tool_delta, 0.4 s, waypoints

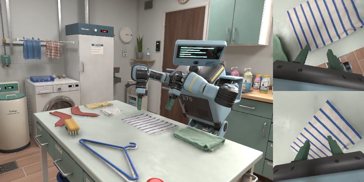R 27 342 1183, -4 99 -14, -6 14 99, 53. L 212 342 1198, -34 92 -19, -7 17 98, 53. Base. Camera 1300, 1 20 98, 100 -3 0

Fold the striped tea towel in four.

R489454541490497445500 L531533544509506445500
